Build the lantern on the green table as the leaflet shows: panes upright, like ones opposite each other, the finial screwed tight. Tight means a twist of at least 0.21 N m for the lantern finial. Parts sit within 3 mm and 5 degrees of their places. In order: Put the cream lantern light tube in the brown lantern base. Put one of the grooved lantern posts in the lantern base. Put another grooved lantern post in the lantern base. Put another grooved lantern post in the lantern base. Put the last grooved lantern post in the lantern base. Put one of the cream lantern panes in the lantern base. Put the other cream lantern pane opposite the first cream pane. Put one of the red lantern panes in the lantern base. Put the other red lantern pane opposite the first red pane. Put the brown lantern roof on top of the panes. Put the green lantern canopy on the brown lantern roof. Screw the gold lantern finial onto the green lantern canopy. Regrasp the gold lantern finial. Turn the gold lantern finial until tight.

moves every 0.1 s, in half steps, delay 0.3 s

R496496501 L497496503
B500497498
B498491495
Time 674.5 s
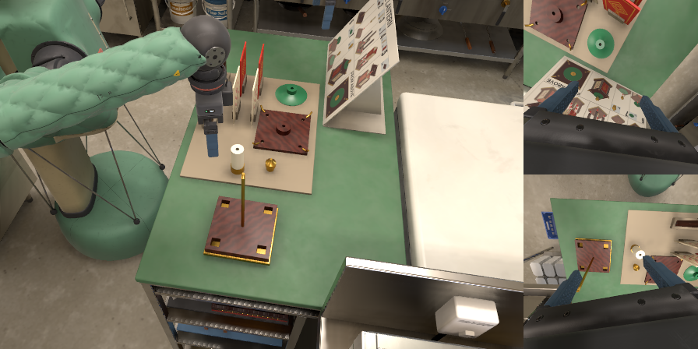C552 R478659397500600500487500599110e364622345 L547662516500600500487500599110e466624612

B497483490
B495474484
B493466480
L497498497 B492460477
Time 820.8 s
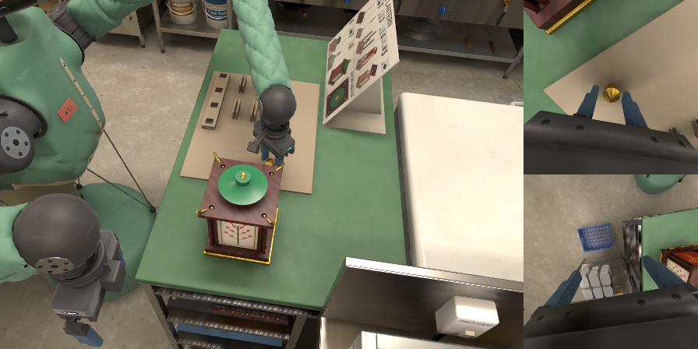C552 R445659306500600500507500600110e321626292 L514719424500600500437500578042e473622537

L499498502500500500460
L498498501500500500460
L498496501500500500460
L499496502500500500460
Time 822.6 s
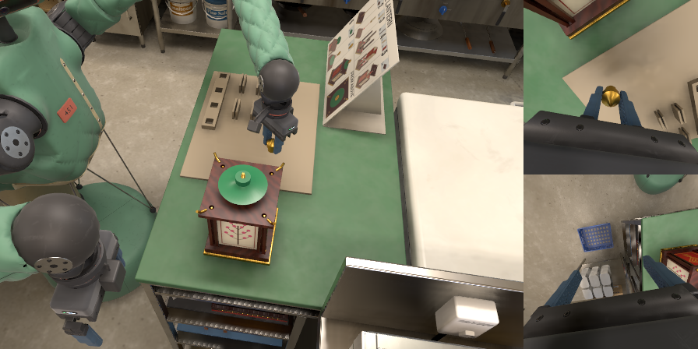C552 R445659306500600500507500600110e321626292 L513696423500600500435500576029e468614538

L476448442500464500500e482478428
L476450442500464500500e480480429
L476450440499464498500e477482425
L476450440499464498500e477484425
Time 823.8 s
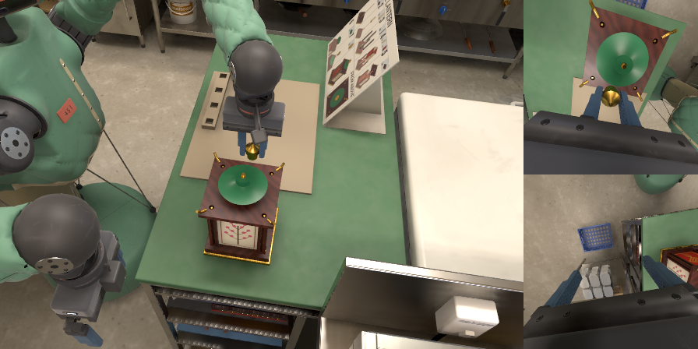C552 R445659306500600500507500600110e321626292 L500661385500600501400500510029e449595503

L490512480500488500500
L496518495
L499514502498498501500
L499506504
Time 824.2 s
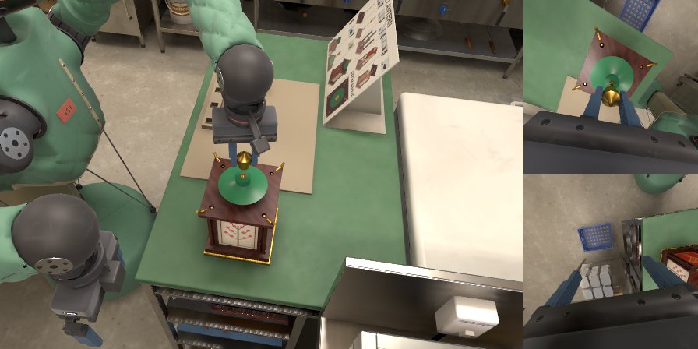C552 R445659306500600500507500600110e321626292 L496658375500600500401500490029e444594493

L497500503
hold
hold
hold
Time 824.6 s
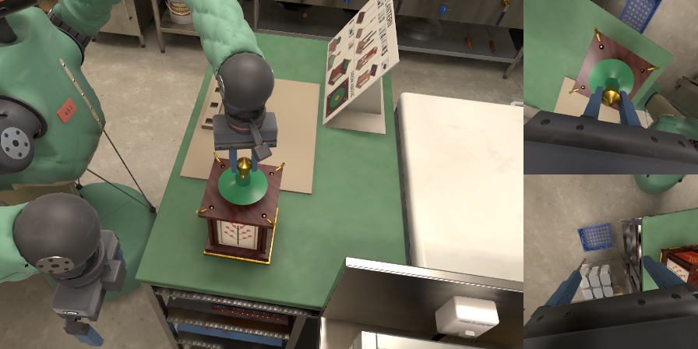C552 R445659306500600500507500600110e321626292 L496661375500600500401500489029e445595492

hold
hold
L497496505
hold
hold
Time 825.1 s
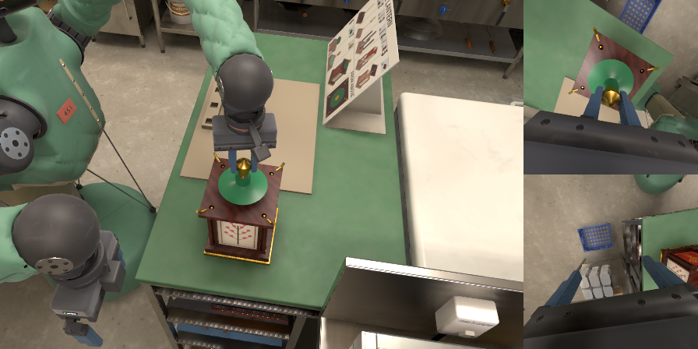C552 R445659306500600500507500600110e321626292 L496661375500600500401500489029e445595492

hold
L497500503
L497504503
L497504503e502512479
hold
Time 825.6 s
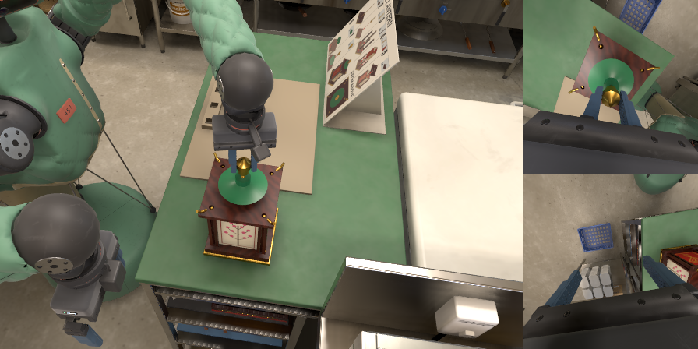C552 R445659306500600500507500600110e321626292 L496661375500600500401500489029e445595492

hold
hold
hold
L499500502
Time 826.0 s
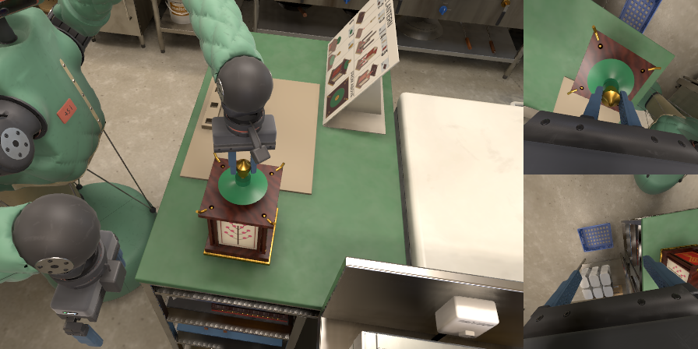C552 R445659306500600500507500600110e321626292 L496662375500600500401500489029e444594492

L498504501
L496506501
L497504503
hold
L496498501
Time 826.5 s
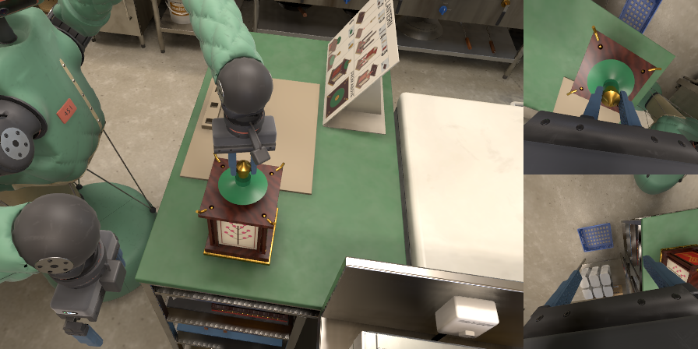C552 R445659306500600500507500600110e321626292 L496663375500600500401500489029e445595492

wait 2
L497498503
L499498502500508500500
L499498502500546500500
L497498503500586500500e542540500
L499498502500606500500
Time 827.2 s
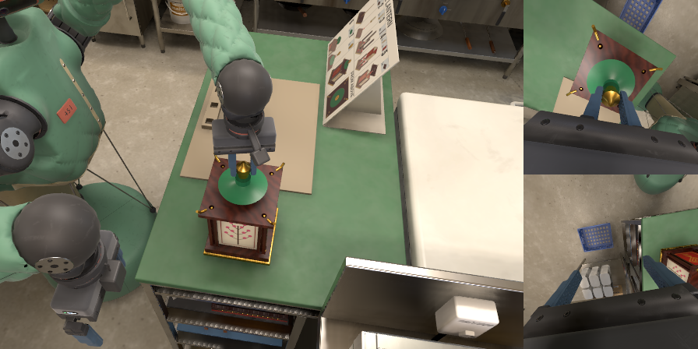C552 R445659306500600500507500600110e321626292 L496664375500600500401500489029e445595492

L497498503500610500500e546550501
L497498503500608500500
L497498503500612500500e543554497
L497498503499612502500e540552494
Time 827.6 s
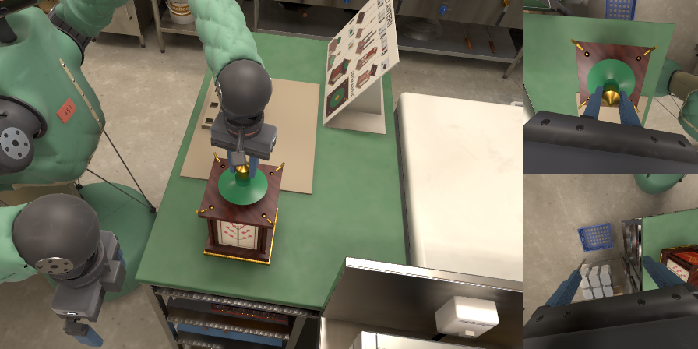C552 R445659306500600500507500600110e321626292 L496664375500600501408500540029e451600495

L497498503501610502500
L497498503501612502500e536554489
L497498503501612502500
L497498503500612500500e531552486
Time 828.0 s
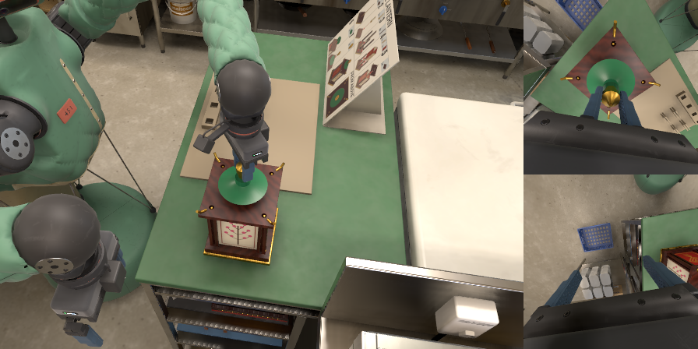C552 R445659306500600500507500600110e321626292 L496664375501600500464500593029e459608498

L497498503501610502500e527550486
L497498503501610502500
L497498503500610500500e524548482
L497498503500608500500
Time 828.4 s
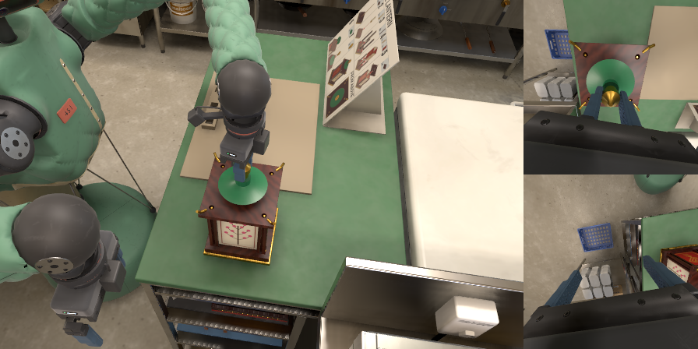C552 R445659306500600500507500600110e321626292 L496664375501600500543500590029e466617499

L497498503500608500500e519544482
L497498503501608502500e515540481
L497498503500610500500
L497498503500610500500e515542481
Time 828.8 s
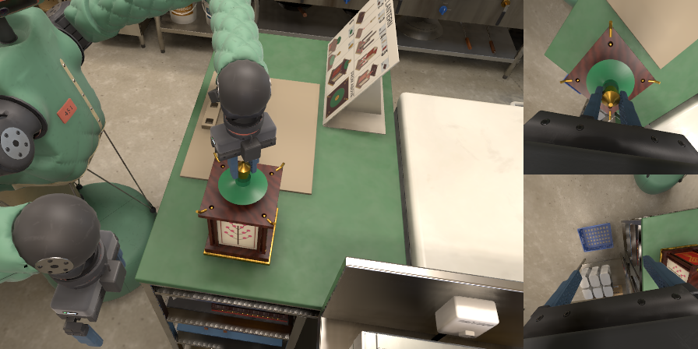C552 R445659306500600500507500600110e321626292 L496664375501600500595499530029e471625499

L497498503501610502500
L497498503500608500500e511536480
L497498503500610500500
L497498503501610502500e508534479
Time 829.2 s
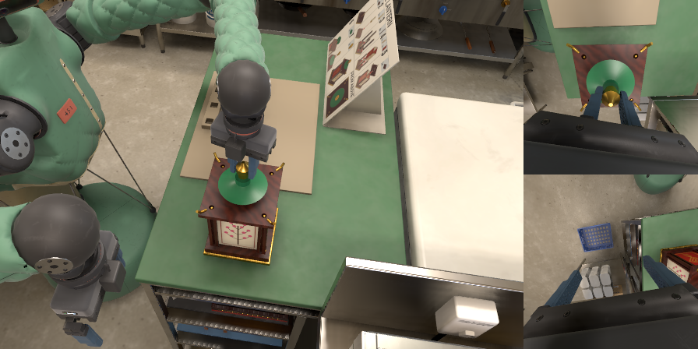C552 R445659306500600500507500600110e321626292 L496664375501600500588500452029e474631499

L497498503500608500500
L497498503500608500500e508532479
L499498502500608500500
L497498503500612500500e504526480
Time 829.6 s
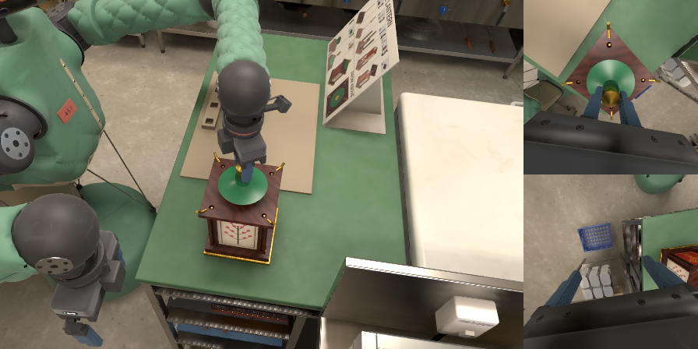C552 R445659306500600500507500600110e321626292 L496664375500600500527500404029e477637498

L499498502500610500500
L497498503500610500500e504526478
L499498502500604500500
L497498503502566499500
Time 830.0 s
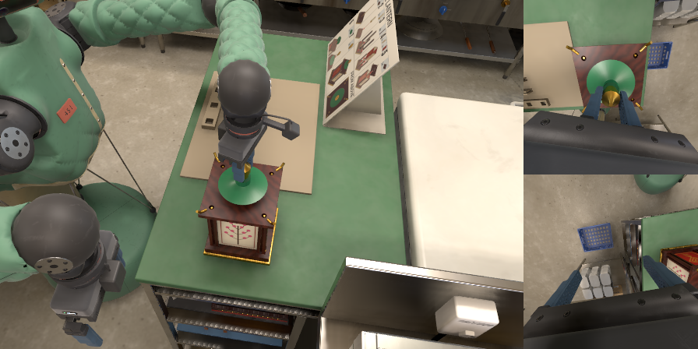C552 R445659306500600500507500600110e321626292 L496664375500600500449500414029e478643497

L497498503500524500500
hold
hold
L499500502500500500511
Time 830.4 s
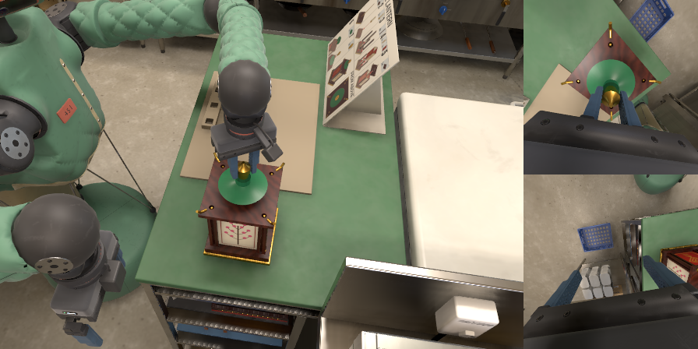C552 R445659306500600500507500600110e321626292 L496664375500600500407500464029e480647495

hold
hold
L497496503
L497496503500492500500e493488490
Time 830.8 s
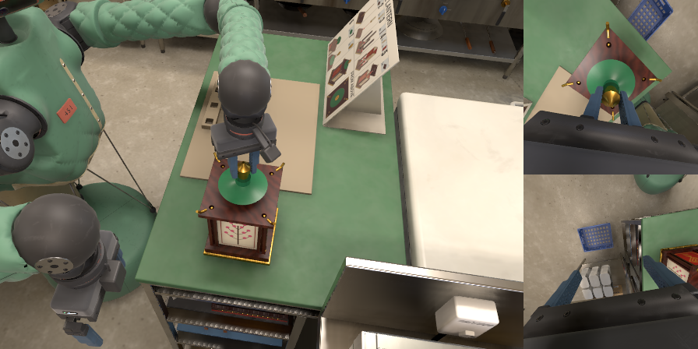C552 R445659306500600500507500600110e321626292 L496664375500600500406500466030e480647495

L497496503500456500500e484458496
L497494503500416500500e482454497
L497494503500394500500
L499498502500390500500e488482489
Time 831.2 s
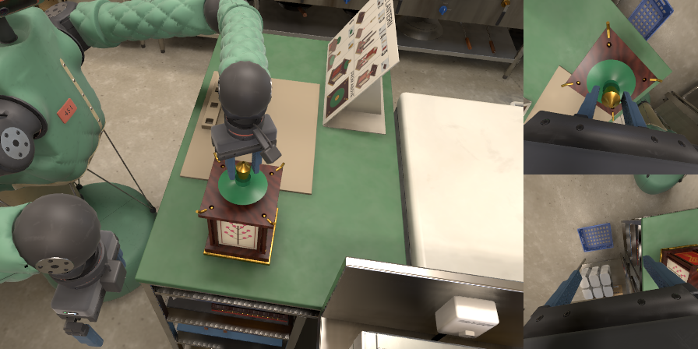C552 R445659306500600500507500600110e321626292 L496665375500600500407500464040e479646496

L501498502500388500500
L499496504499388498500e488478489
L497494503499392498500
L497494503500392500500e486476488
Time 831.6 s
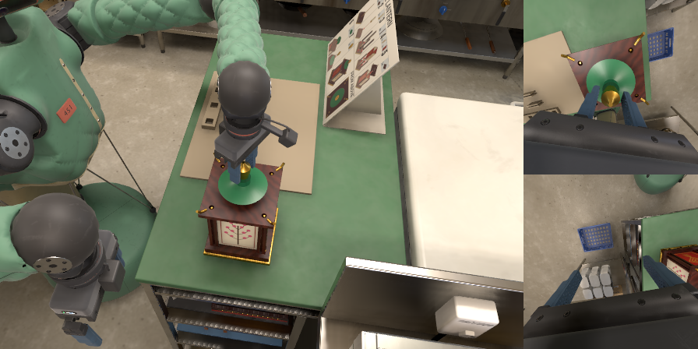C552 R445659306500600500507500600110e321626292 L495665375500600500451500413040e476637497

L497498503500392500500
L499496502500392500500e483476486
L499498502500390500500
L499494502500392500500e483474484
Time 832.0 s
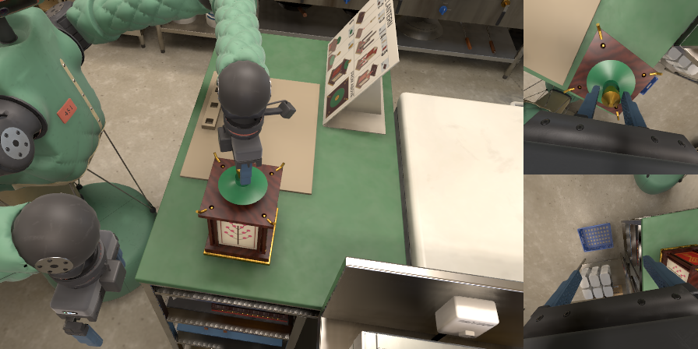C552 R445659306500600500507500600110e321626292 L496664375500600500530500405040e474631499

L497496503500392500500
L497496503499390498500e478470484
L497498503500396500500
L499494502500400500500
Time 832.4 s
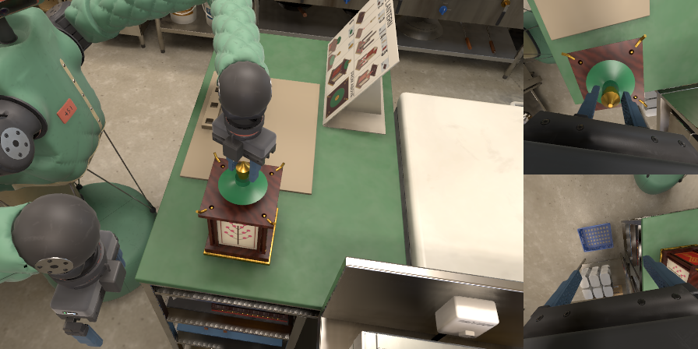C552 R445659306500600500507500600110e321626292 L496665375500600500589500454040e471625499

L499496502500396500500
L499498502500392500500
L497498503500392500500e477476480
L497496503499392498500
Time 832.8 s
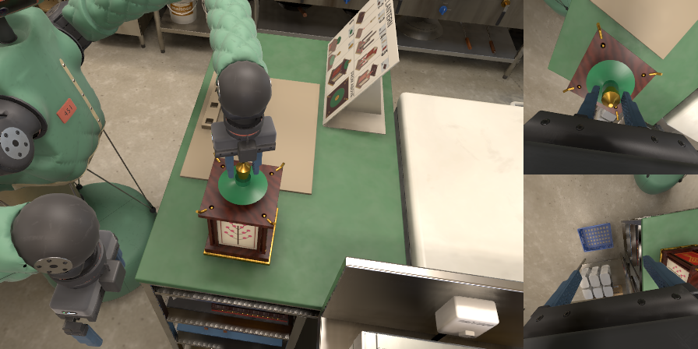C552 R445659306500600500507500600110e321626292 L496664375500600501595500530040e466618499

L497494503499392498500e472470477
L499496502500392500500e469472474
L499496502500390500500
L498498501499390498500e466474471
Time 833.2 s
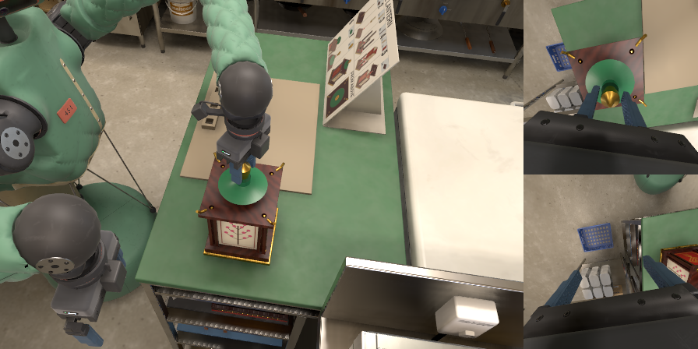C552 R445659306500600500507500600110e321626292 L496664375500600501544499590040e461611498

L499496502499390498500e464472469
L497494503499394498500e463474467
L497496503498428501500
L497498503498470501500
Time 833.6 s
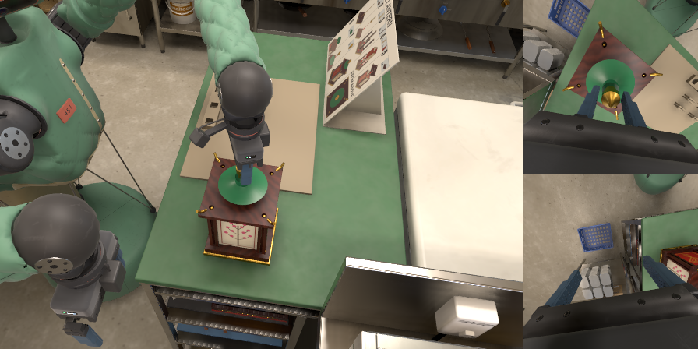C552 R445659306500600500507500600110e321626292 L496665375500600501467499594040e454603495

L499498504500494500500
L499498502500500500460
hold
hold
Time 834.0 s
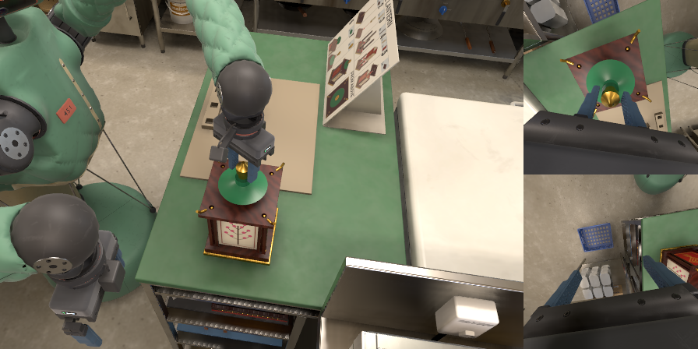C552 R445659306500600500507500600110e321626292 L495664375500600500424500565040e449597494

hold
L497496503500504500500
L497496503500536500500e515522487
L497496503500578500500
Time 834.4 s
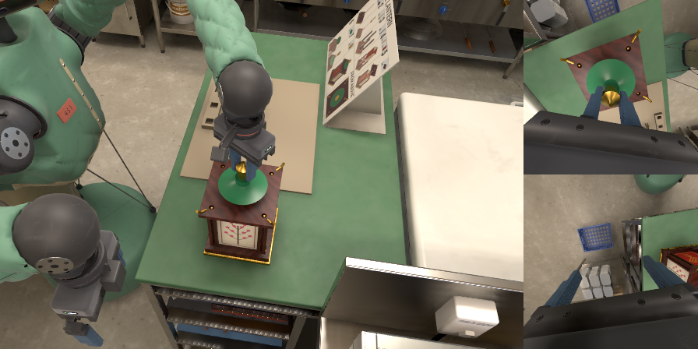C552 R445659306500600500507500600110e321626292 L496664375500600500424500564029e449597493

L497496503500602500500e543548497
L497496503500610500500
L497496503500610500500e543552495
L497496503500610500500e539552492
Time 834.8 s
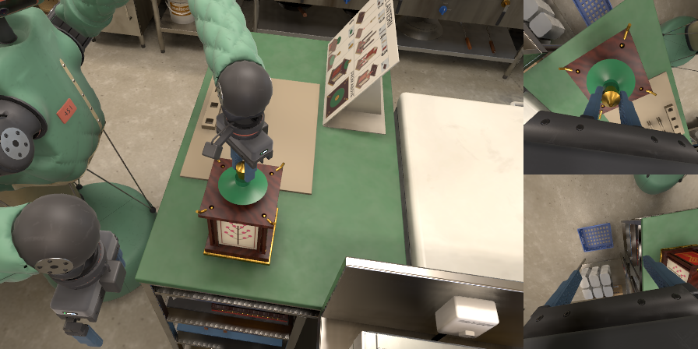C552 R445659306500600500507500600110e321626292 L496664375500600500444500583029e451600495

L497496503501608502500e537552491
L497496503501610502500e536554489
L497496503500608500500e532550488
L497496503500610500500e529552487
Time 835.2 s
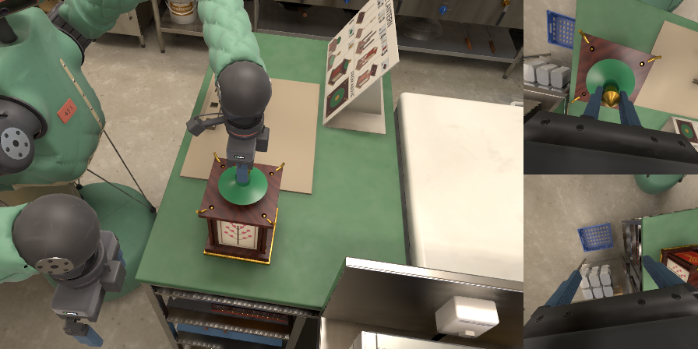C552 R445659306500600500507500600110e321626292 L496664375501600500520500598029e459608498

L497496503501612502500e529554485
L497496505501610502500e524548484
L497496505500610500500
L497496505500610500500e522546483
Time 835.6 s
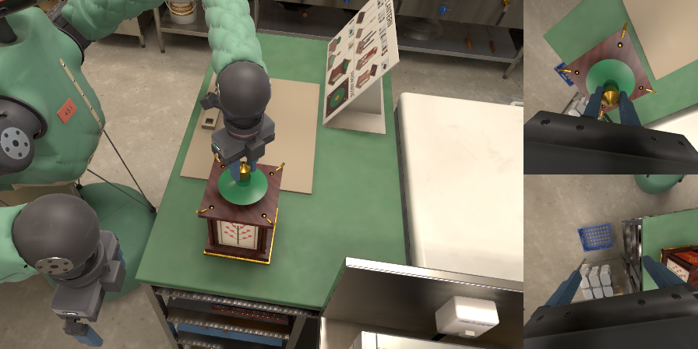C552 R445659306500600500507500600110e321626292 L496665375501600500585499552029e466616499

L497496505501608502500
L497496505501608502500e516542478
L497496505500608500500
L499496504500608500500e514538477
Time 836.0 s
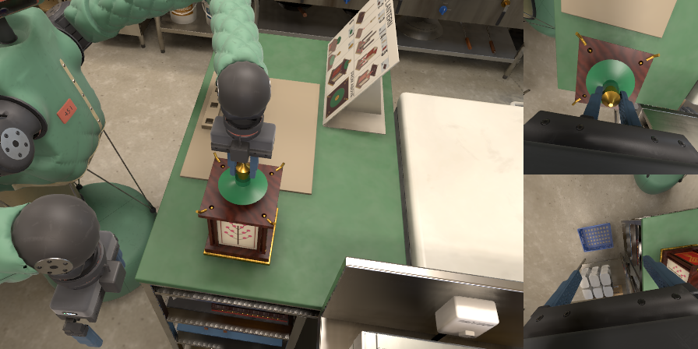C552 R445659306500600500507500600110e321626292 L496665375501600500597499475029e471625499

L499496504500610500500
L499496504500610500500e510534478
L499496504500608500500
L499496504500608500500e508532477
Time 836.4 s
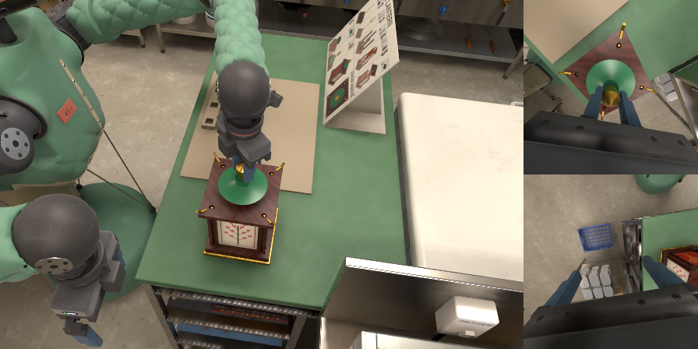C552 R445659306500600500507500600110e321626292 L495665375500600500549500413029e474632499

L499496502500610500500
L499496502500610500500e506528477
L499496502500608500500
L499496502500608500500e504526478
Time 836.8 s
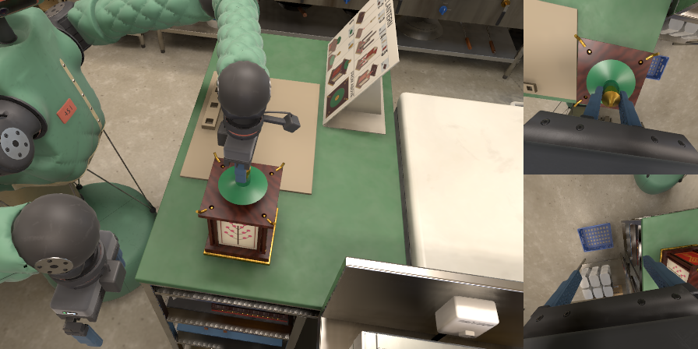C552 R445659306500600500507500600110e321626292 L495665375500600500471500404029e477638498

L499496502500574500500
L499496502500532500500
hold
hold
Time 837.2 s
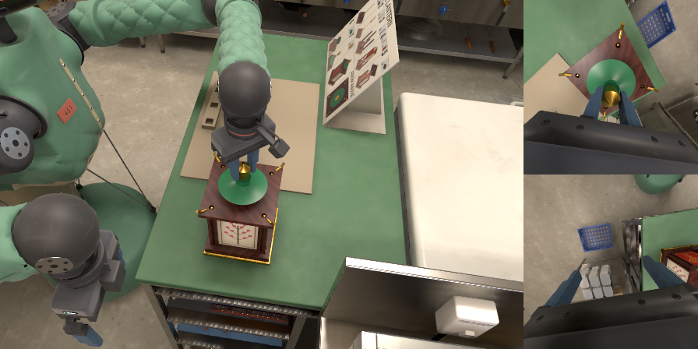C552 R445659306500600500507500600110e321626292 L496665375500600500411500454029e479643497

L499496502500498500511
hold
hold
hold
